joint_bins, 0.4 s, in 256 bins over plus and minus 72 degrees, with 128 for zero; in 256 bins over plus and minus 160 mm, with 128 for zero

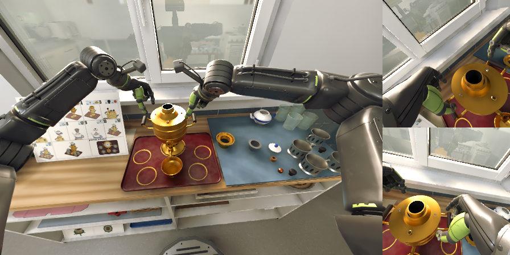R joints 107 34 -93 106 67 -71 102, 536 -42 246, 10 40 -91, 96 -27 -2, 38, tips 15 10 124, 15 84 125, 6 43 74, -10 40 66, -22 39 60. L joints 86 35 -63 87 74 -79 36, 581 120 246, -8 -18 -98, -96 27 3, 38, tips 15 -10 125, 15 -84 125, 6 -43 74, -9 -40 66, -22 -39 59. Torso joints 329. Base. Head -6 42. Camera 106 -8 544, 74 -7 -67, -10 -100 0

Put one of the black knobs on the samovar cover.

131 135 127 134 130 127 128 101 128 128 128 128 128 128 128 128 128 128 128 128 128 128 128 133 127 127 131 124 122 139 102 128 128 128 128 128 128 128 128 128 128 128 128 128 128 128 128 128 128 128 128 128
